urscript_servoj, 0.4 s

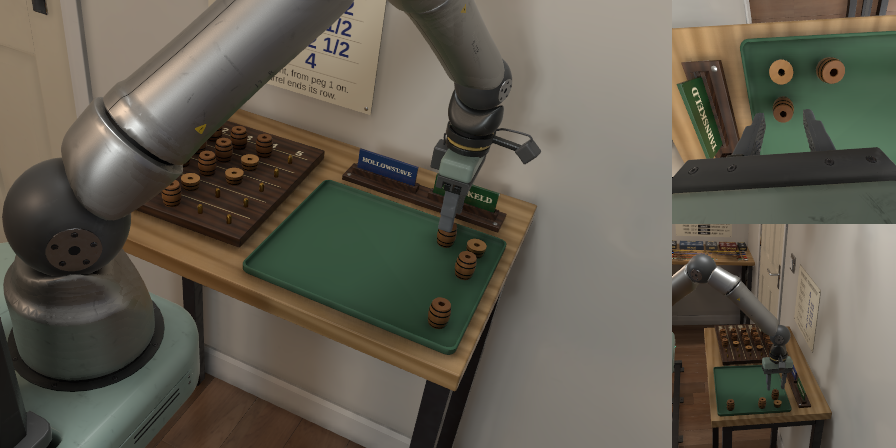R joints 41 42 18 93 -17 47 -109, 534 -269 923, 0 0 -100, -100 -4 0, 46. Torso joints 558. Base. Camera -352 -443 1526, 75 31 -59, 44 -89 9
servoj([0.7230, 0.7405, 0.3183, 1.6261, -0.2906, 0.8209, -1.8976])
rq_move(149)
set_torso([0.558])
set_base([0.000, 0.000, 0.0000])

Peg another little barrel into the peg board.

servoj([0.7199, 0.7494, 0.3144, 1.6256, -0.2948, 0.8090, -1.8940])
